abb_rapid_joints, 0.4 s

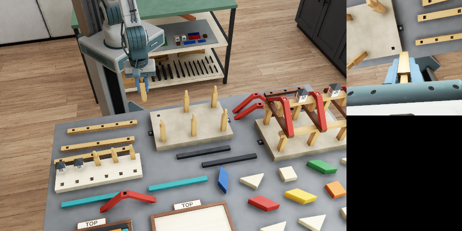R joints 24 24 -7 109 4 47 11, 472 -233 1062, 0 0 -100, -69 -72 0, 19. Torso joints 611. Base. Camera 1150 -789 1816, -47 50 -73, 75 66 -4
MoveAbsJ [24.2,24.0,-6.6,108.6,3.6,47.5,11.4], vmax, fine, tool0;
g_MoveTo 19.2;
Set_torso [610.8];
Set_base [0.0,0.0,0.0];

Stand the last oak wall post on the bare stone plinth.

MoveAbsJ [24.4,24.0,-6.6,108.6,3.7,47.5,11.1], vmax, fine, tool0;
g_MoveTo 0.3;
Set_base [-0.4,0.0,6.1];
